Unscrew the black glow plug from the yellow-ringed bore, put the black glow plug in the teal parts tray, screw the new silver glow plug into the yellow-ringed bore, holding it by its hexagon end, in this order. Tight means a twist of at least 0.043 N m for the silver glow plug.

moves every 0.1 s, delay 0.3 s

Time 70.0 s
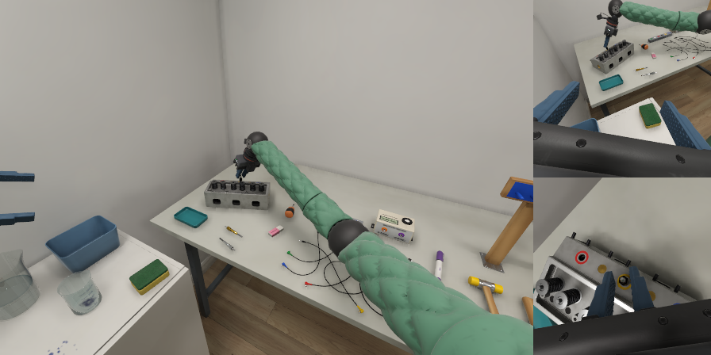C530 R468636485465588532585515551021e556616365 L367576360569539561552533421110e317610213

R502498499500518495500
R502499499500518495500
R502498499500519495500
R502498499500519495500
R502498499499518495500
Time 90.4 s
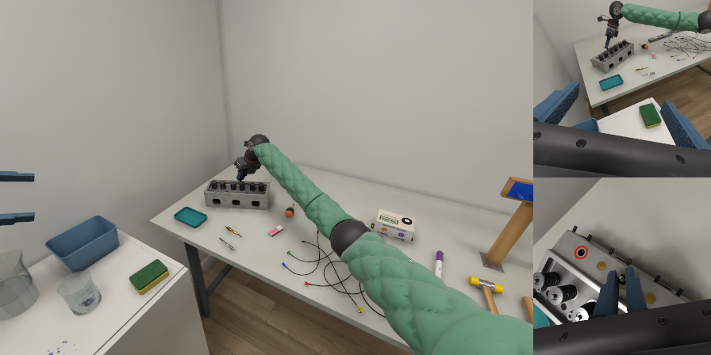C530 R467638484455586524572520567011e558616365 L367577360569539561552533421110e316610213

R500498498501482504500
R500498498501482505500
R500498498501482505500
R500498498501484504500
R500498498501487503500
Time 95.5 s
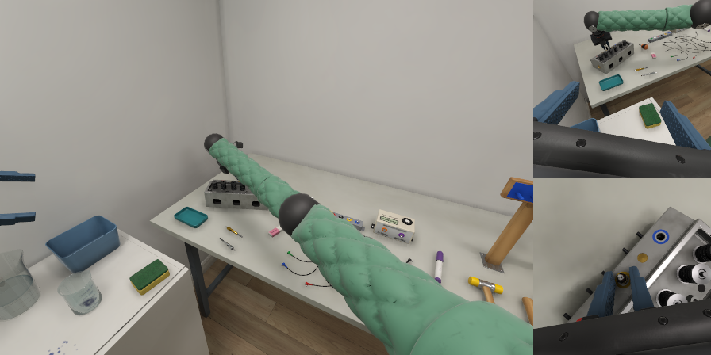C530 R470639484541588524574484434021e523596367 L368577360569539561552533421110e317610213

R501499498500498501500
R501499499500494502500
R501499499500489503500
R501499499501485504500
R501499499501483505500
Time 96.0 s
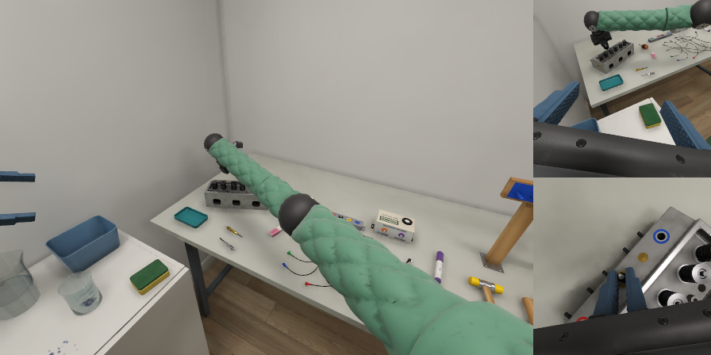C530 R470639484540588525575484435011e523596367 L368577360569539561552533421110e317610213

R501499499500483505500
R501499499500483504500
R500499499501482504500
R500499499501482504500
R500499499500482504500e512504500
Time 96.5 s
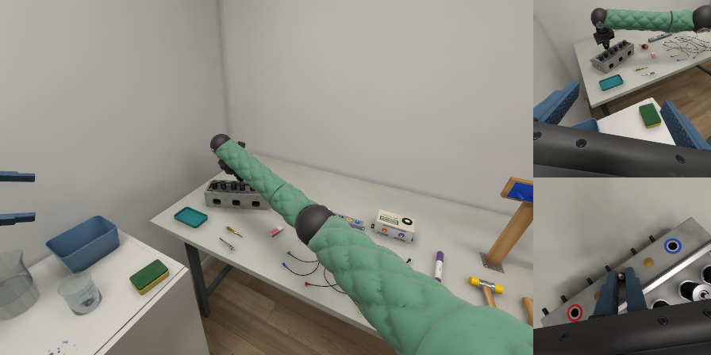C530 R469639484523591535592492461011e538607367 L368577360569539561552533421110e317610213

R500499499500483504500
R500498499500483504500
R500498499500482505500
R501499499501482505500
R501498499501483505500
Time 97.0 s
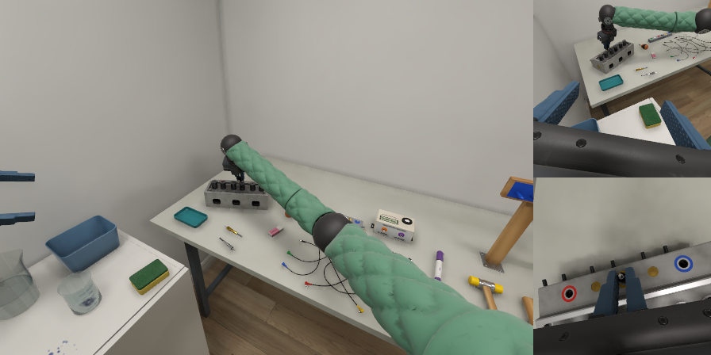C530 R469639484505591540599499490011e547612366 L368576360569539561552533421110e317610213

R500498499500483505500
R500499499500483505500
R500499499501483505500
R501498499501485504500
R501498499500487503500
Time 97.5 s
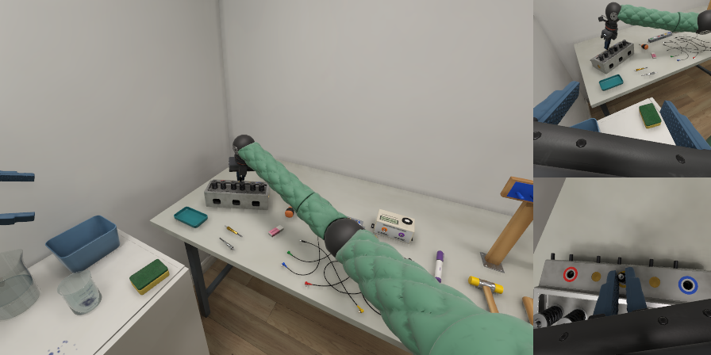C530 R468639484481590538596509526011e556616365 L367576360569539561552533421110e317610213

R501497499500492502500
R501495500
R501494500 L501498498
hold
hold
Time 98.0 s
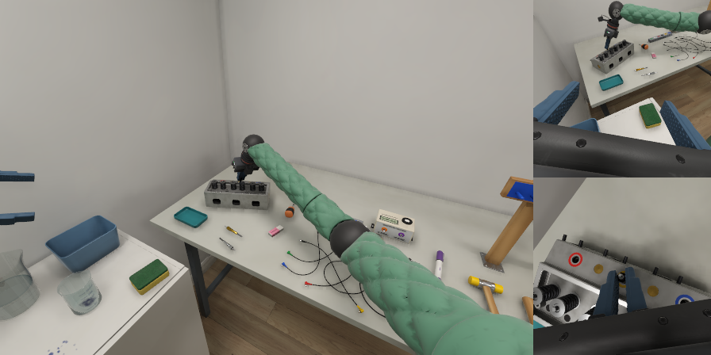C530 R468638484468589533587514547011e558616365 L367576360569539561552533421110e316610213

hold
R501489502
R502479504
R502469507
R502466508e488474511
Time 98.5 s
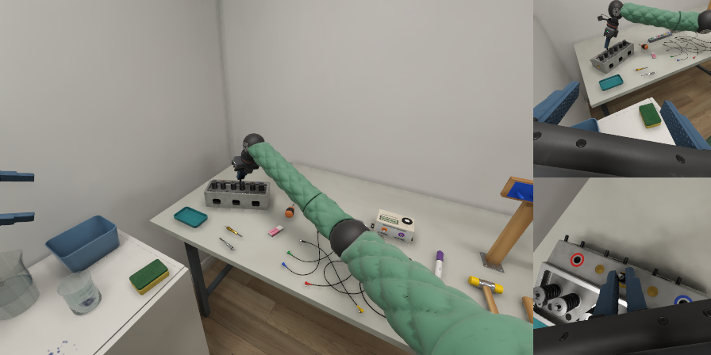C530 R468636484468589533587514547011e558615365 L367576360569539561552533421110e316610213

R501466507e488473510
R502476504501497499500
R502486502507481493500
R502495500514464487500
R501498500516456484500
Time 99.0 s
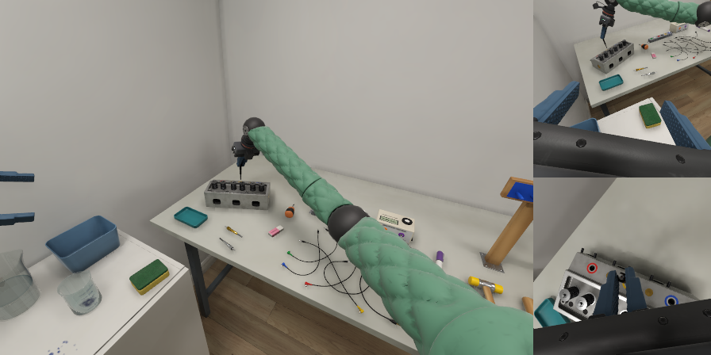C530 R468621488468589533586514549011e556605370 L367577360569539561552533421110e317610213

R502498499516455483500
R501497498517455483500
R501498499517455483500
R501498499516456484500
R502498499516456484500
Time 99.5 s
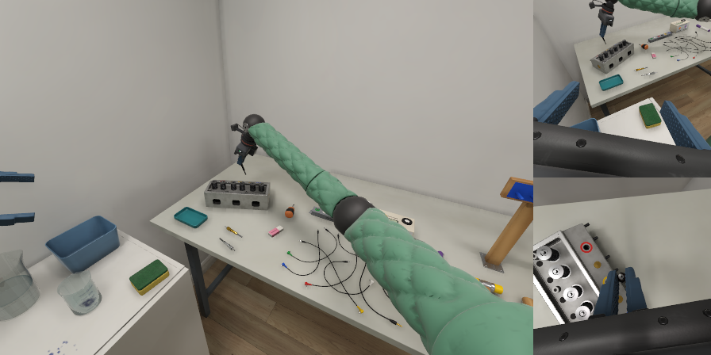C530 R468620489468589533524474593011e561600371 L367577360569539561552533421110e317610213

R501498499517454483500
R501497499516454483500e496484505
R502498499516456483500
R502497498516459485500
R498498494510472491500
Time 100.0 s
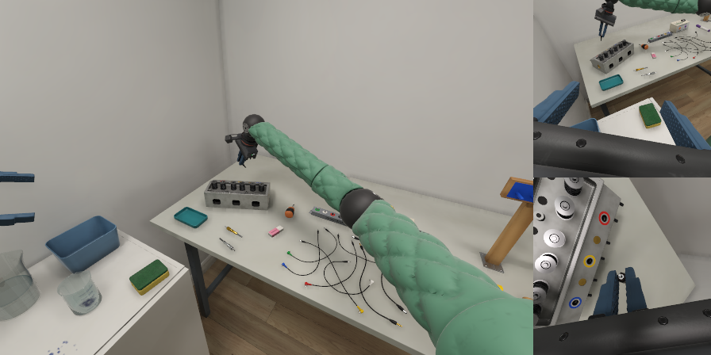C530 R468620489468589533438454563011e565594373 L367577360569539561552533421110e317610213

R495498490505487496500
R491497482504490497500
R487497475505487497500
R484497471506485497500
R482497469507484496500
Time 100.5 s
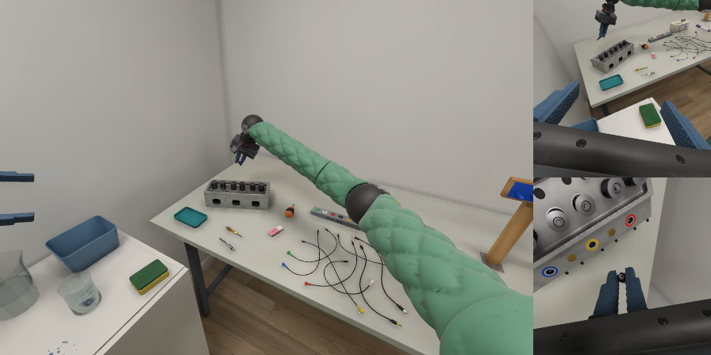C530 R466620484467588534410459518011e569593373 L367577360569539561552533421110e317610213

R481498468507483496500
R482500469507484496500
R483502469507484496500
R483503470507484496500
R482504469507484496500
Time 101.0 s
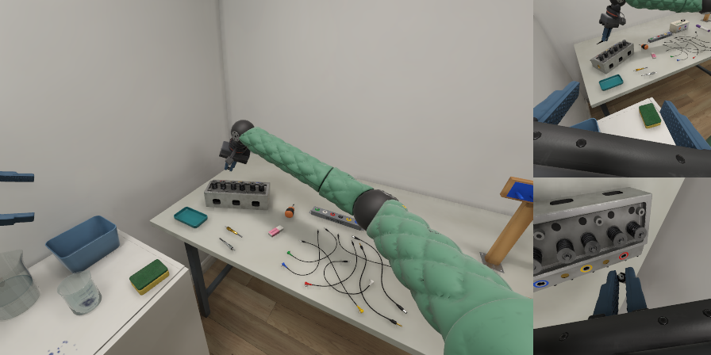C530 R456619468463586535407467485011e574597372 L367577360569539561552533421110e317610213

R481505468507484496500
R482505469508484496500
R483507469508484496500
R483509469508484495500
R482510469508484495500
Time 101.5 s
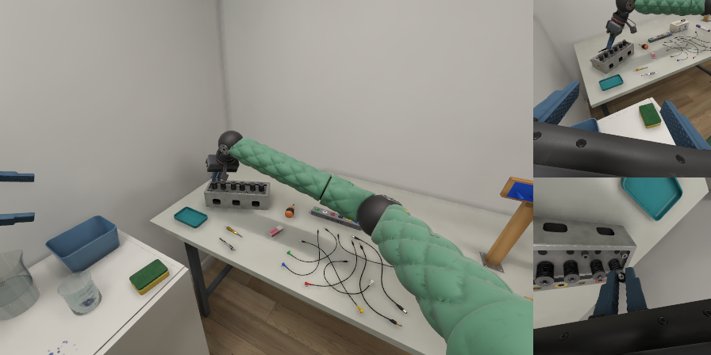C530 R445623451460584535414479453011e576600371 L367577360569539561552533421110e317610213

R482511469508485496500
R484513471508486496500
R487516476506488497500
R491518483504491498500
R496516491502495499500
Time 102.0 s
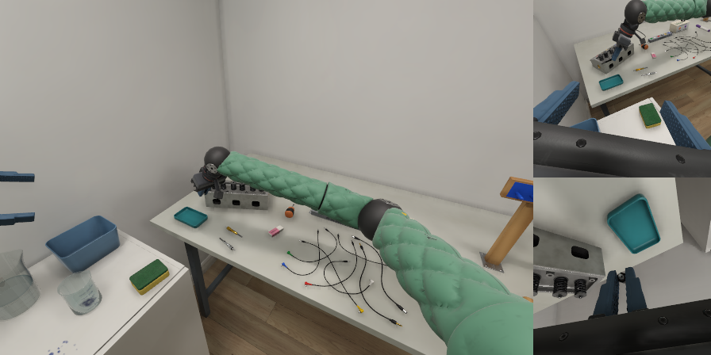C530 R435629435457582536431495428011e576602370 L367577360569539561552533421110e317610213

R499512496
R501505498
hold
R501498499501500500500
hold
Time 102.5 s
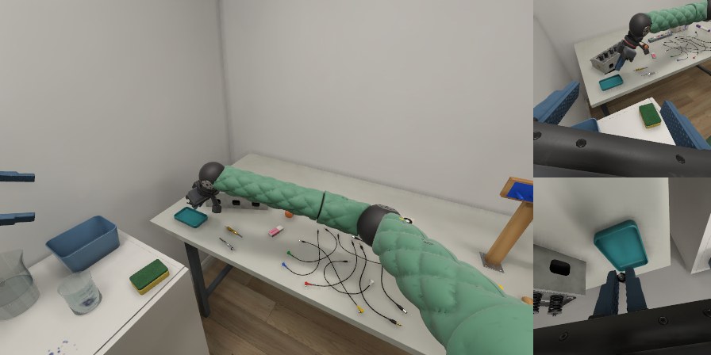C530 R432638430455582535437499422011e576606368 L367577360569539561552533421110e317610213

hold
R500502501500500500507
R497508502
R494516504
R492522505
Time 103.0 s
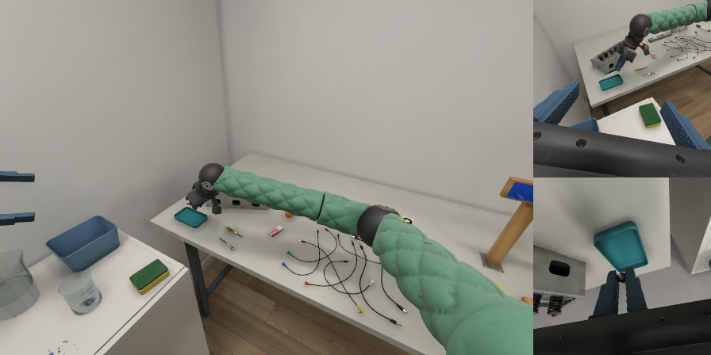C530 R432638430455582536437500422011e576606369 L367577360569539561552533421110e317610213

R493523504
R496522503
R499517501
R501512499
R501507498
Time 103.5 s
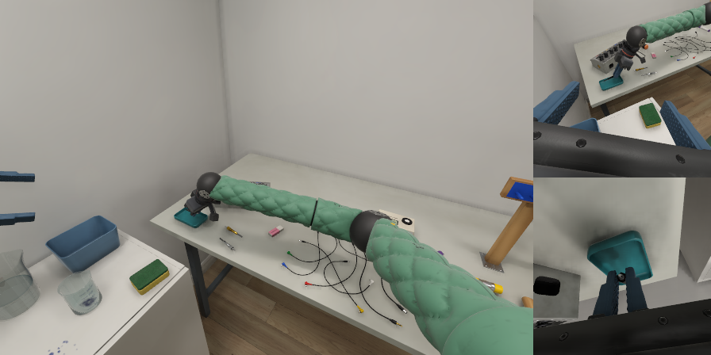C530 R428650433455582536437500422012e571611367 L367577360569539561552533421110e317610213

R501503499500500500510
hold
R501499499
hold
hold
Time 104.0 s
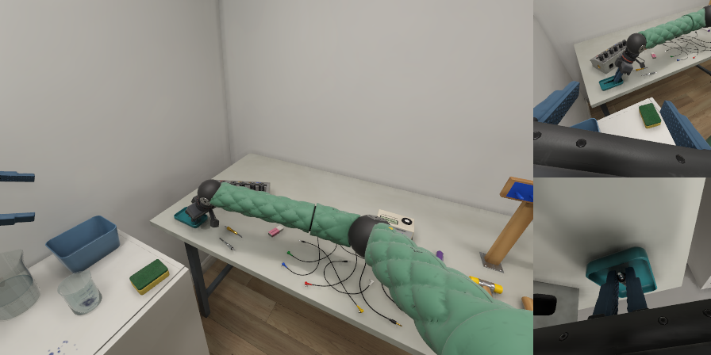C530 R428655433455582536437500422022e571613366 L367577360569539561552533421110e317610213

hold
hold
R502493498
R503485497
R506476495
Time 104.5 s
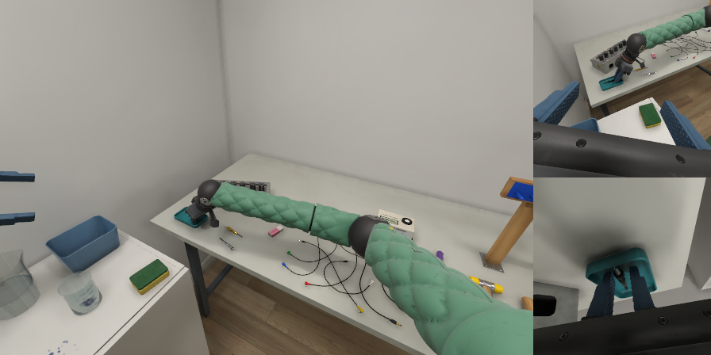C530 R428655433456582536437500422022e571613366 L367577360569539561552533421110e317610213

R510471492501501501503
R519473484502501502500
R528480475502502503500
R535486469503502504500 L502498499
R539489465504502505500
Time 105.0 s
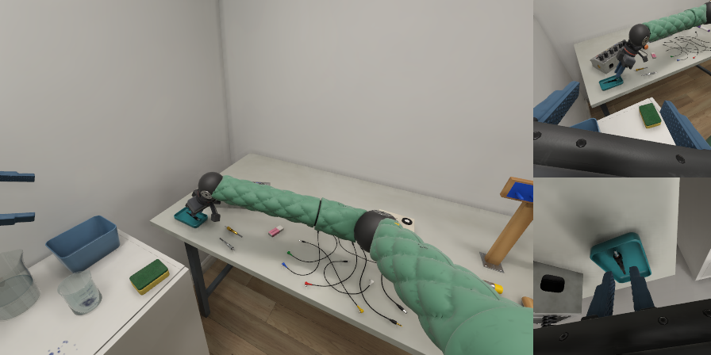C530 R433643429455581538437501423025e578609367 L368577360569539561552533421110e317610213

R540493464504503505500
R540496464504503504503
R540498463504502504500 L500499499
R539500464504502505500
R535505468503502504500
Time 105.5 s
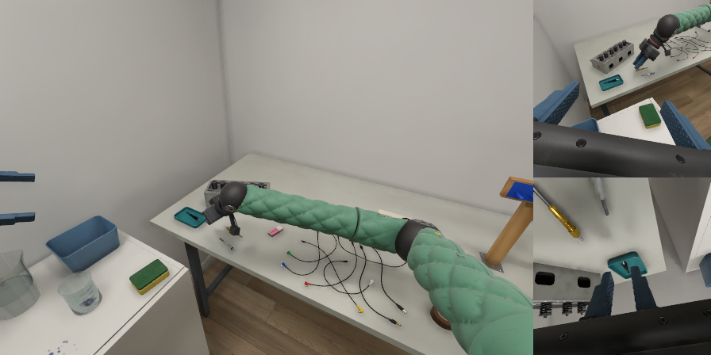C530 R454638410450574546433501426028e604613359 L367577360569539561552533421110e316610214

R529509473503502503500
R518509483502501502500
R510509491
R504505498500500501500
hold
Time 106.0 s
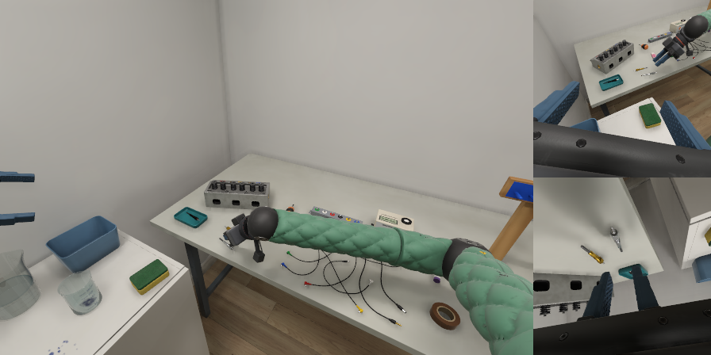C530 R470641395447567552430500429028e623617347 L367577361569539561552533421110e316610214

hold
hold
R499502500
R497507502
R495513504
R494516506
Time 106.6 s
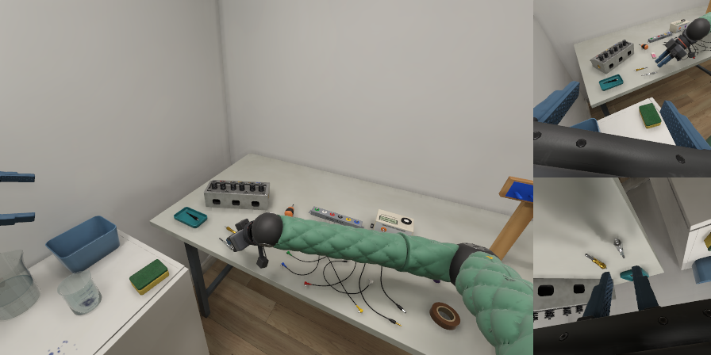C530 R470643395447567552430500428028e624618346 L367577360569539561552533421110e316610214

R495516506e489512499 L502498499
R496514504
R498512502
R500509501
R500506500
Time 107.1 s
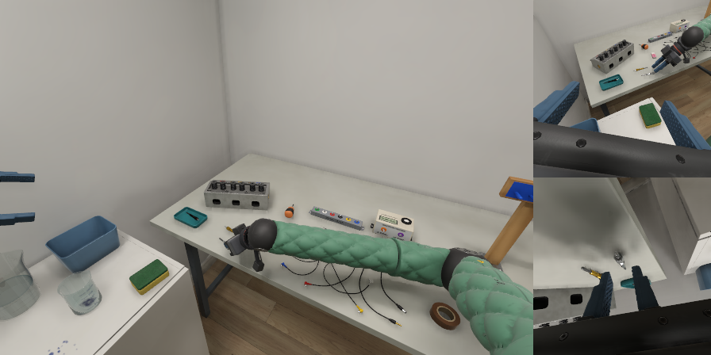C530 R467652398447567552430500428028e620623345 L367577360569539561552533421110e316610214

R500503500
hold
hold
R501498499500500500472
hold
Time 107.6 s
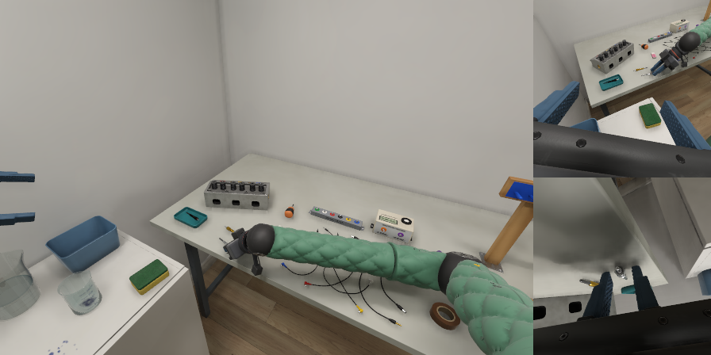C530 R467655398447567552430500428028e620624345 L367577360569539561552533421110e316610214

hold
hold
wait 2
R501493499
R501487499
R501478500
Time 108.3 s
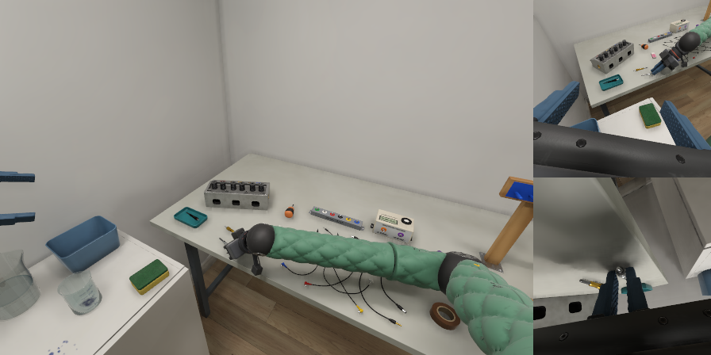C530 R467655398447567552430500428013e619624345 L367577360569539561552533421110e316610214

R501471502499501501500
R502470505496505503500
R502475508494508504500
R501480512492511506500
R501483514490513507500
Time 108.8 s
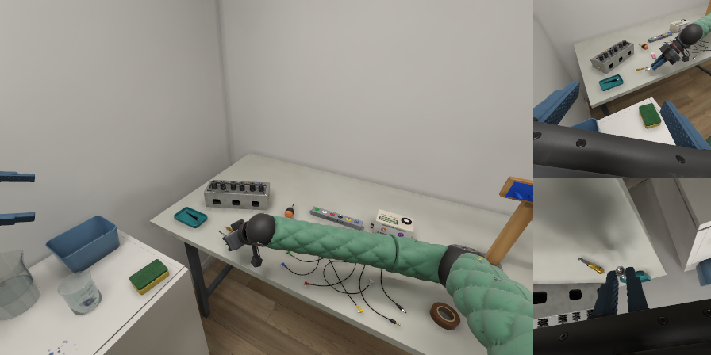C530 R467644400447567552428496431013e619619348 L367577360569539561552533421110e316610214

R501484515490514507500
R501484515490514507500
R502484514490514508500e485508503
R502484515491514508500
R501485514491514508500
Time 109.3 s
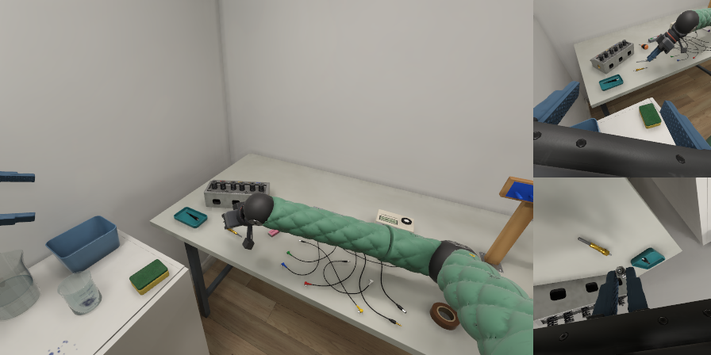C530 R467635407451571551415476453013e614620350 L367577360569539561552533421110e316610214

R501485515490515507500
R502487515491515507500
R502487514491514507500
R502488514491515507500
R501488514492515507500
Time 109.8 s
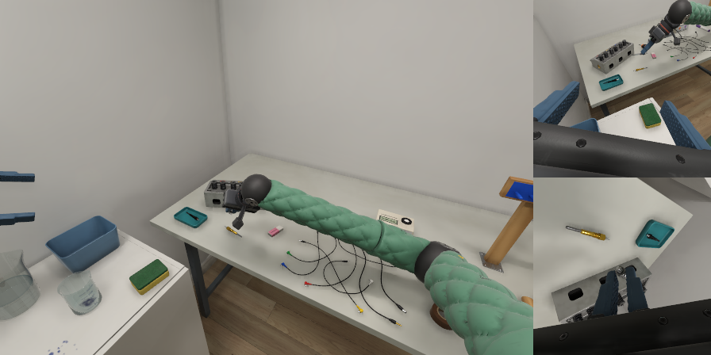C530 R467628415455573551411459480013e609622352 L367577360569539561552533421110e316610214

R502488515492515507500
R502488515491515507500
R501488514492515507500
R501489514492515507500
R502490514492515507500
